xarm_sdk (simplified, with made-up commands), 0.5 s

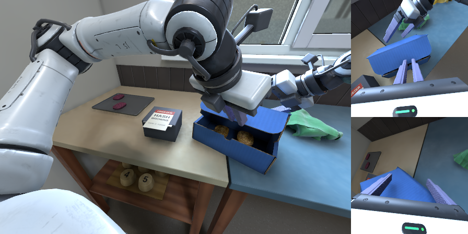R 649 59 124, 24 68 -69, 42 -72 -55, 123. L 459 66 174, 63 -23 -74, -34 -94 0, 16. Base. Head 34 33. Camera 143 51 350, 69 48 -54, 57 -82 0
right.set_servo_cartesian([649.0, 58.8, 123.6, -141.4, -27.4, 10.4])
right.set_gripper_position(815)
left.set_servo_cartesian([458.6, 65.9, 174.3, -179.9, -42.1, -20.2])
left.set_gripper_position(109)
base.move(0.0, 0.0, 0.0)
head.move(34.4, 32.7)

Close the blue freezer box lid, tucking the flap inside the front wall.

right.set_servo_cartesian([641.6, 60.8, 113.6, -141.5, -27.3, 10.5])
left.set_servo_cartesian([462.8, 66.1, 169.5, -180.0, -42.0, -20.2])
base.move(-0.2, 0.1, 0.0)
